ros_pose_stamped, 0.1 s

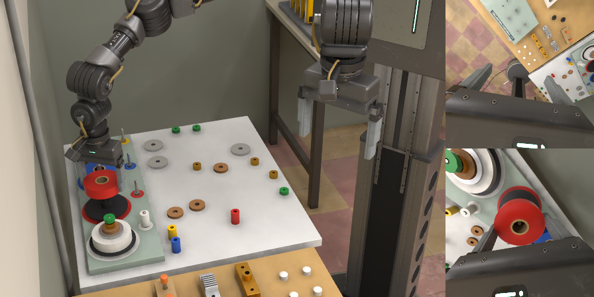R 579 -493 102, 0 0 -100, 35 -94 0, 91. L 603 142 468, 0 0 -100, 0 -100 0, 110. Base. Camera 1431 542 1041, -66 -51 -54, -60 80 -3
right_pose: {position: {x: 0.5795, y: -0.4926, z: 0.1022}, orientation: {x: 0.984, y: 0.177, z: -0.001, w: 0.001}}
right_gripper: {position: 0.0915}
left_pose: {position: {x: 0.6031, y: 0.1419, z: 0.4676}, orientation: {x: 1.000, y: 0.000, z: 0.000, w: 0.000}}
left_gripper: {position: 0.1100}
base: {forward: 0.0000, left: 0.0000, turn_left: 0.000}

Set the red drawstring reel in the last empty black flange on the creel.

right_pose: {position: {x: 0.5792, y: -0.4922, z: 0.0781}, orientation: {x: 0.984, y: 0.177, z: 0.000, w: 0.002}}
right_gripper: {position: 0.0834}
left_pose: {position: {x: 0.6030, y: 0.1418, z: 0.4676}, orientation: {x: 1.000, y: 0.000, z: 0.000, w: 0.000}}
base: {forward: -0.0001, left: 0.0000, turn_left: 0.000}
